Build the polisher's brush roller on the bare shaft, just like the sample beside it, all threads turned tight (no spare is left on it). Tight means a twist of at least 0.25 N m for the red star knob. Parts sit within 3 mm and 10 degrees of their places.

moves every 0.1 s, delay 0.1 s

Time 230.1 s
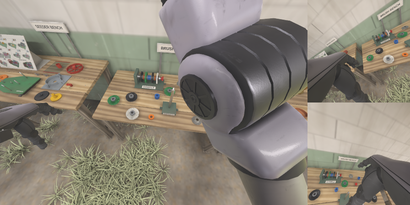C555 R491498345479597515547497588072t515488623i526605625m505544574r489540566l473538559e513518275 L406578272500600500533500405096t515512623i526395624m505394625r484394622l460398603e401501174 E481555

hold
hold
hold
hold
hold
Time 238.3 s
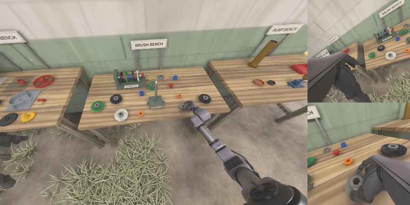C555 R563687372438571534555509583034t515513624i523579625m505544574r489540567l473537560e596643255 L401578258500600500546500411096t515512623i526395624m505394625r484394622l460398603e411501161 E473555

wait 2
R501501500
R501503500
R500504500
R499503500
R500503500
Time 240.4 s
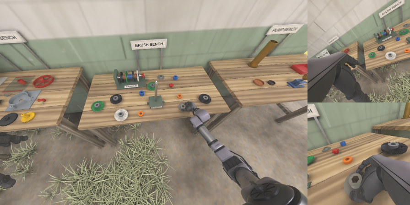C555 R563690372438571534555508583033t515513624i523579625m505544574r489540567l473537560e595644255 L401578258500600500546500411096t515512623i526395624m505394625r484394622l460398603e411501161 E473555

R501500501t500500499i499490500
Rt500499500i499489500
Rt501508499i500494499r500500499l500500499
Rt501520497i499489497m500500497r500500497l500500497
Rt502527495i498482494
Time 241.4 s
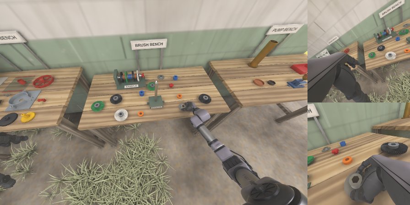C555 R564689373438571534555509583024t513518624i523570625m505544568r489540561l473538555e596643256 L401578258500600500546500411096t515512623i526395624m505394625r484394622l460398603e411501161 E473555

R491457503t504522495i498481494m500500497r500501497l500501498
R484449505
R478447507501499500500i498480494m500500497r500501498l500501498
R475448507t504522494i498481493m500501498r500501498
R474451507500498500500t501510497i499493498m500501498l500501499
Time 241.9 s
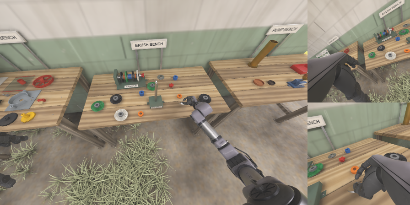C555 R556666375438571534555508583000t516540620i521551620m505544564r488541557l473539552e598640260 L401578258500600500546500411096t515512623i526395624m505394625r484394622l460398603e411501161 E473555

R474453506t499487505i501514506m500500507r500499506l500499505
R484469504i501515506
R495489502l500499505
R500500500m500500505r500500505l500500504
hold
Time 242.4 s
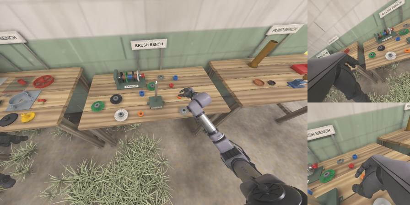C555 R548650377438571533554508584011t515528625i522565626m505544571r489540563l473538557e594640266 L401578258500600500546500411096t515512623i526395624m505394625r484394622l460398603e411501161 E473555

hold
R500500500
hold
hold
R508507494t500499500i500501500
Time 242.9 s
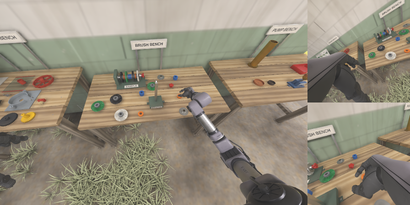C555 R548650377437571533553508584012t515527625i522566626m505544574r489540566l473538560e594640266 L401578258500600500546500411096t515512623i526395624m505394625r484394622l460398603e411501161 E473555

R518516487t500496500i500504500
R527525479t500492500i501508500
R532529475500501500500t500490500i501510500
R534530474t500489500i501511500
R533530474t500491500i501508500
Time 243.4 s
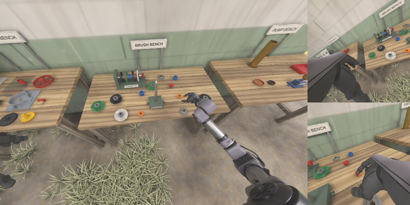C555 R560661368438571534554508584026t515519625i523575626m505544574r489540566l473538560e613633254 L401578258500600500546500411096t515512623i526395624m505394625r484394622l460398603e411501161 E473555

R533530474
R531529476500501500500
R526524480
R519517485
R510508493
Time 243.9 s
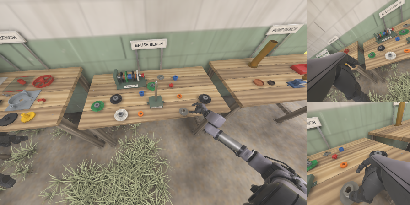C555 R576675355438571534555508583036t515511625i524581626m505544574r489540566l473538560e626623245 L401578258500600500546500411096t515512623i526395624m505394625r484394622l460398603e411501161 E473555

R503503498499500500500
hold
hold
hold
R492507505t500503500i500498500
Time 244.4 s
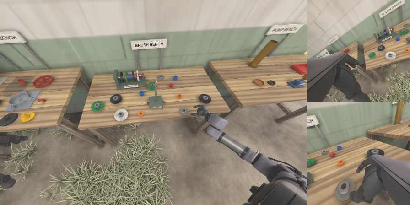C555 R577676354438571534555509583036t515511625i524581626m505544574r489540566l473538560e626623244 L401578258500600500546500411096t515512623i526395624m505394625r484394622l460398603e411501161 E473555

R481515511t500502500i500499500
R471522515t501508499i500493499m500500499r500500499l500500499
R470524516t500501500i500499500m500499500r500499500l500499500
R477523512t500502500i500497500
R485519508t500499500i500501500m500500501
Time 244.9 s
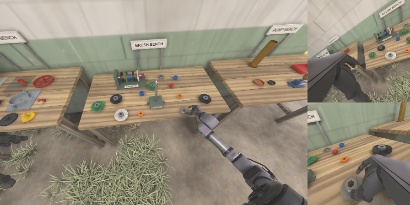C555 R566686360438571534555509583029t515516625i523577625m505543574r489540566l473537559e605641246 L401578258500600500546500411096t515512623i526395624m505394625r484394622l460398603e411501161 E473555

R494512503
Rl500501500
R501500500
hold
hold
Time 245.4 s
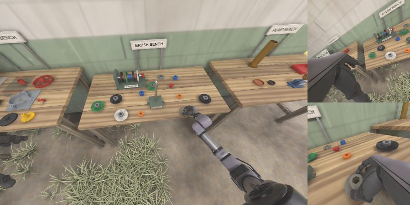C555 R563690362438571534555509583030t515516624i523578625m505544575r489540566l473538560e601643246 L401578258500600500546500411096t515512623i526395624m505394625r484394622l460398603e411501161 E473555

R500500500t500502500i500499500
R500501500501499500500t500505500i500495500
Rt500508500i499492500
R500500500500501500500t500510500i499490500
R500500500t499504500i500501500
Rt500503499i500497499
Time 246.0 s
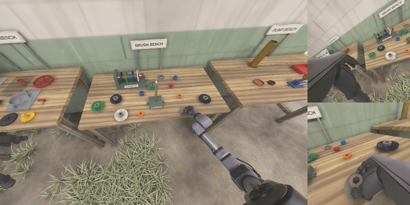C555 R563690362438571534555508583021t516522625i523572626m505544575r489540566l473538560e601643246 L401578258500600500546500411096t515512623i526395624m505394625r484394622l460398603e411501161 E473555

Rt501511497i499488497m500500497r500501498l500500498
Rt501519495i498479494r500500497
Rt501522494i498477493m500500497r500500497l500500497
R500498500m500500497r500500497
R500488500t502522494m500500497r500500497l500500498
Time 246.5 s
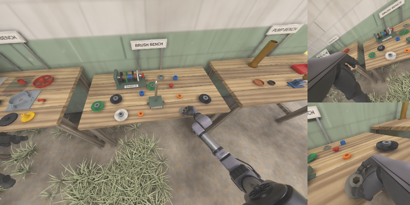C555 R563690362438571534555508583019t514523624i523571625m505544571r489540563l473538557e601643246 L401578258500600500546500411096t515512623i526395624m505394625r484394622l460398603e411501161 E473555

R498474502500499500500i498478493m500500497r500500497l500500498
R493460507500497500500t506522494m500500497r500500497l500500498
R488453513500495500500
R482452518500493500500m500500497r500501497l500501498
R478453520500492500500
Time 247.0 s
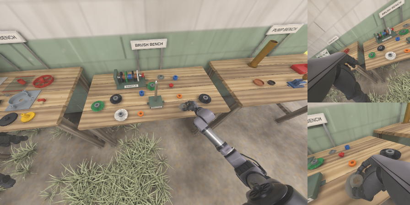C555 R558671366436571530550508586018t513523624i523570625m505544566r489540558l473538554e606638253 L401578258500600500546500411096t515512623i526395624m505394625r484394622l460398603e411501161 E473555

R477454521500492501500t506522494i498478493m500500497l500501498
R478456521501492500500m500501498r500501499l500501498
R478456521500492500500
R478456521500492500500
R478455521500492500500r500501499l500501499
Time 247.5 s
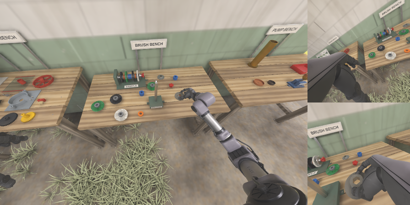C555 R546647377432571520537508593019t514523624i523570625m505545563r488542556l472540551e600635270 L401578258500600500546500411096t515512623i526395624m505394625r484394622l460398603e411501161 E473555

R478456521500492500500
R478456521500492500500
R478456521501492500500
R478456521501492500500
R479460519500493500500
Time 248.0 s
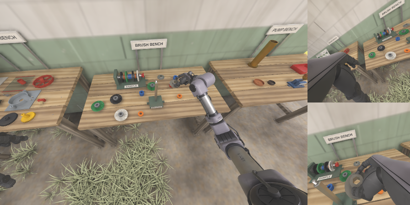C555 R534624387430571510522508597019t515523624i523570625m505545563r488543555l472540550e584628288 L401578258500600500546500411096t515512623i526395624m505394625r484394622l460398603e411501161 E473555

R483467515500494500500
R488475512500496500500
R494487506500498500500
hold
hold
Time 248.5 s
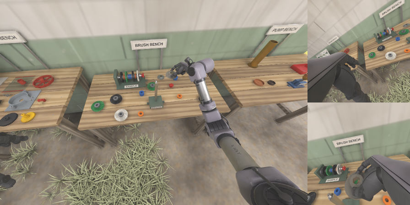C555 R529614392430571505516508598019t515523624i523570625m505545563r488543555l472540550e575622297 L401578258500600500546500411096t515512623i526395624m505394625r484394622l460398603e411501161 E473555

hold
hold
hold
Rt506522494
hold
hold
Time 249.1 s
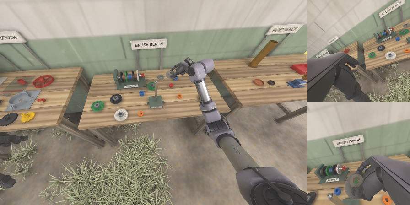C555 R529614392430571506516508598019t516523624i523570625m505545563r488543555l472540550e575622297 L401578258500600500546500411096t515512623i526395624m505394625r484394622l460398603e411501161 E473555

R490501498
R479503496499500500500
R466506493
R461507491499501499500
R459507490499501499500
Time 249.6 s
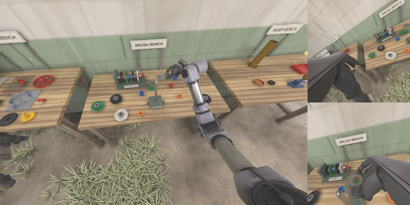C555 R516616389430571505517509598019t516523624i523570625m505545563r488543555l472540550e563626295 L401578258500600500546500411096t515512623i526395624m505394625r484394622l460398603e411501161 E473555

R460507490499501499500
R469508493
R480507495499500499500
R491505498
hold
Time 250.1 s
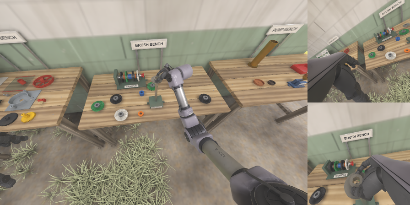C555 R502620386431572505517511598019t516523624i523570625m505545563r488543555l472540550e549628292 L401578258500600500546500411096t515512623i526395624m505394625r484394622l460398603e411501161 E473555

hold
hold
R500500500
R500502500
R500504500
R500505500
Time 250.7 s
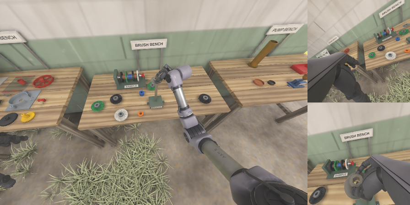C555 R502621386431572504517511598019t516523624i523570625m505545563r488543555l472540550e549629292 L401578258500600500546500411096t515512623i526395624m505394625r484394622l460398603e411501161 E473555

R500505501
R500505501
R500504500
R500504500
R500504500
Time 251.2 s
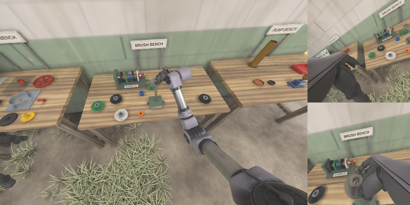C555 R502624386431572504517511598019t516523624i523570625m505545563r488543555l472540550e549630291 L401578258500600500546500411096t515512623i526395624m505394625r484394622l460398603e411501161 E473555

R500505500
R500505500
R500505500
R500505500
R500505500
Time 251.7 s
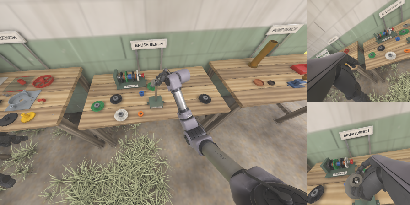C555 R502627386431572504517511598019t516523624i523570625m505545563r488543555l472540550e550631290 L401578258500600500546500411096t515512623i526395624m505394625r484394622l460398603e411501161 E473555

R500504500
hold
Rt503522494
hold
hold
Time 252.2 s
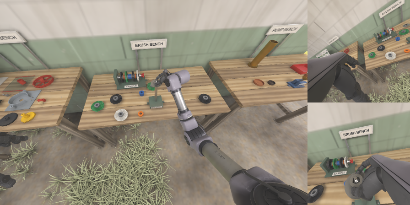C555 R502628386431572504517511598019t515523624i523570625m505545563r488543555l472540550e550631289 L401578258500600500546500411096t515512623i526395624m505394625r484394622l460398603e411501161 E473555

R500512500
R500526500500500501500
R500540500
R500546500501500501500
R500551500
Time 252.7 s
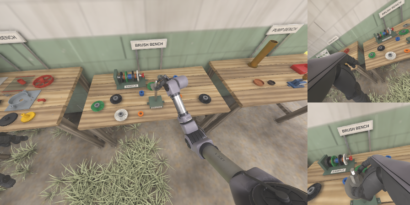C555 R502643386430572504517511598019t515523624i523570625m505545563r488543555l472540550e551635285 L401578258500600500546500411096t515512623i526395624m505394625r484394622l460398603e411501161 E473555

R500552500501500501500
R500552500
R500552500501500501500
R500550500
R500549500501501501500
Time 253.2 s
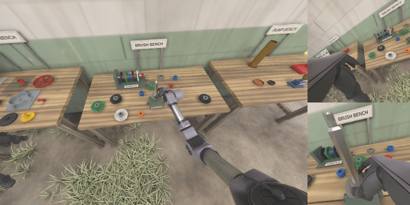C555 R502671386429571505516510598019t515523624i523570625m505545563r488543555l472540550e552639279 L401578258500600500546500411096t515512623i526395624m505394625r484394622l460398603e411501161 E473555

R500537500
R500525500t506522494
R500513500
hold
R500501500
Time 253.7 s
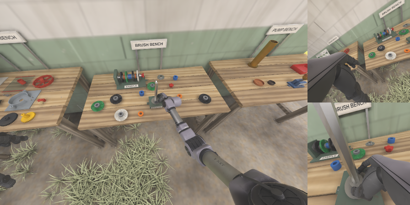C555 R502683386429570506517509598019t516523624i523570625m505545563r488543555l472540550e551640279 L401578258500600500546500411096t515512623i526395624m505394625r484394622l460398603e411501161 E473555

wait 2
Rt503517496i499483495
R502500500t501506499i500494499
R508495499t500499500i500501500
R516490499
R531484499500501500500t500499500
R544483498500503500500t500499500i500501500m500500501r500500501
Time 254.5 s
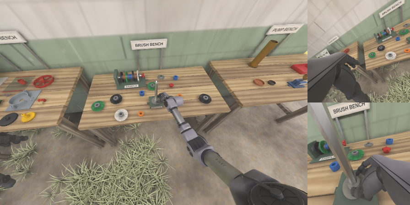C555 R509679385429570507518509598021t516521624i523571625m505545563r488543555l472540550e557641278 L401578258500600500546500411096t515512623i526395624m505394625r484394622l460398603e411501161 E473555

R551487497500506500500t499495500i500505500m500499505r500498505l500499504
R553494497500509501500t499492500i501509500m500500506r500499505
R554498497500510501500t499491500i501508500m500500506r500499505l500499504
R555499498501510501500m500500506r500499506l500499504
R555499498501510501500l500499504
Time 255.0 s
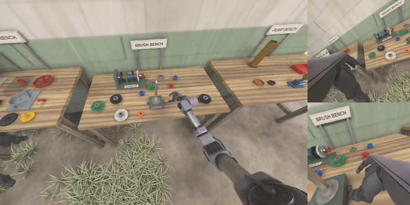C555 R538675384430569518533509594035t515512624i524581625m505544571r489541563l473539556e579642272 L401578258500600500546500411096t515512623i526395624m505394625r484394622l460398603e411501161 E473555

R555499498500511501500t500499500m500499503l500499504
R556499498500511500500r500500501l500499502
R554499498500510500500m500500501r500500501
R554498497501511501500
R554498497501511501500
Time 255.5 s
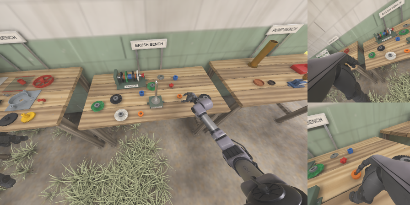C555 R567674384434568532550509586036t515511624i524581625m505544574r489540566l473538559e600636266 L401578258500600500546500411096t515512623i526395624m505394625r484394622l460398603e411501161 E473555

R555499497500511500500
R555499498500510500500
R556499498501511501500
R554499498501511501500
R554499498500511500500
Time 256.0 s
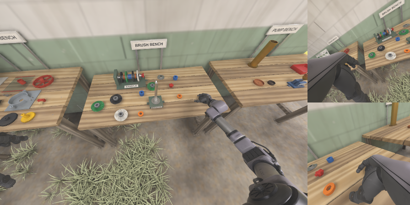C555 R596673383441567545566509574036t515511624i524581625m505544574r489540566l473538559e616626262 L401578258500600500546500411096t515512623i526395624m505394625r484394622l460398603e411501161 E473555

R553499498500510500500
R552499498500510500500
R548499498500510500500
R541499499500508500500
R532500499500506500500
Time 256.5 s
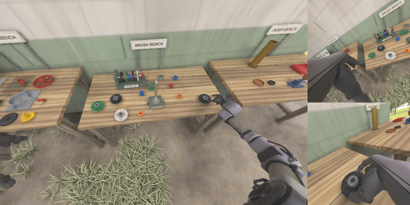C555 R623673382449567554578509562036t515511624i524581625m505544574r489540566l473538559e624618262 L401578258500600500546500411096t515512623i526395624m505394625r484394622l460398603e411501161 E473555

R519500500501504500500
hold
hold
hold
hold
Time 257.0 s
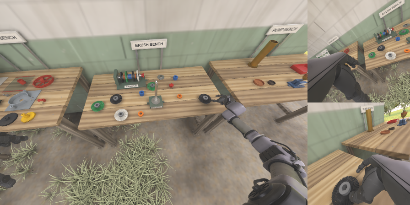C555 R628673383451567556580509559036t515511624i524581625m505544574r489540566l473538559e624617262 L401578258500600500546500411096t515512623i526395624m505394625r484394622l460398603e411501161 E473555

hold
R493506507t500503500i500498500
R486514515t500506500i499494500m500500499r500500499
R479521522t500501500i500499500m500500499r500500501
R478523523t500502500i500497500r500500501
R482522519t500499500i500502500m500500501r500500501
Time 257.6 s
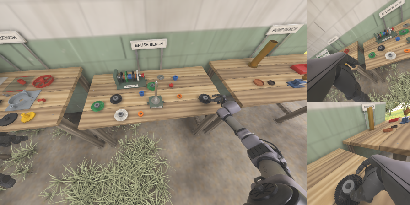C555 R621679389451566556580509560031t515514624i523578625m505544574r489540566l473538559e611627270 L401578258500600500546500411096t515512623i526395624m505394625r484394622l460398603e411501161 E473555

R488519512
R495511505r500500499
hold
R501501500
R500501500499500500500
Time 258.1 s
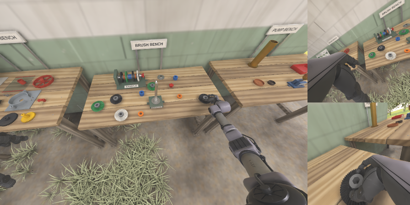C555 R617685394451567556580509560033t516514624i523579625m505544575r489540566l473538559e603629275 L401578258500600500546500411096t515512623i526395624m505394625r484394622l460398603e411501161 E473555

Rt499500500
hold
Rt499502500i500499500
R500502499t499505500i499495500
Rt499509500i499492500
Rt499511500i499490500
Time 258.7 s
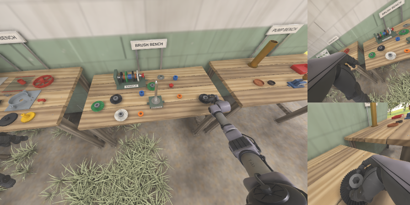C555 R617685394451567556580509560028t516517625i523576626m505544575r489540566l473538559e603629275 L401578258500600500546500411096t515512623i526395624m505394625r484394622l460398603e411501161 E473555

R500503499t499507499i499493499m500500499r500500499
R500503499t500513497i499486497m500500497r500500497l500500497
Rt500520494i498480494
Rt500520495m500500497r500500497
R499500498t500523494i498478493m500500497r500500497l500500498
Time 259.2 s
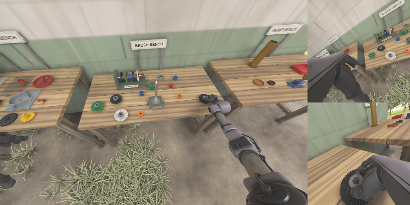C555 R617685394451567556580509560022t516521624i523572625m505544571r489540563l473538556e603629275 L401578258500600500546500411096t515512623i526395624m505394625r484394622l460398603e411501161 E473555

R498489498i498478494m500500497l500500498
R495475498m500500497r500500497l500500498
R484463500501499500500t504519496i498481495m500500497l500501498
R471459499501498500500t506521495i498479494m500500497r500501497l500501498
R460463497500497500500t506522495i498478494m500500497l500501498
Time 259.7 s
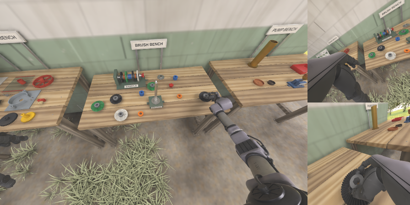C555 R611672393450567555579509560022t513521624i523572625m505544566r489540558l473539553e610627270 L401578258500600500546500411096t515512623i526395624m505394625r484394622l460398603e411501161 E473555

R455467497500496500500m500500497r500501498l500501498
R454468497500496501500r500501499
R455469497500496501500
R454469497500496500500t505523494i498478493m500501499r500501499l500501499
R453469497500496500500
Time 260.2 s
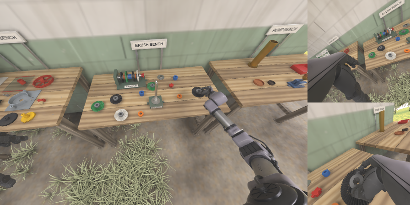C555 R587655391447567552576509565022t514521624i523572626m505544563r488542556l472540551e610627269 L401578258500600500546500411096t515512623i526395624m505394625r484394622l460398603e411501161 E473555

R454469497500496501500
R455469497500496500500
R455469498500497500500
R454469498500497500500
R454469497500496501500
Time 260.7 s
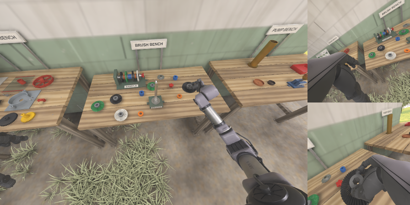C555 R562639389444567549572509569022t515521624i523572625m505545563r488542556l472540551e596634275 L401578258500600500546500411096t515512623i526395624m505394625r484394622l460398603e411501161 E473555

R455470497500496500500
R454468497500496500500
R453468497500497500500t506523494r500501500
R455470497500497500500
R454470497500497500500
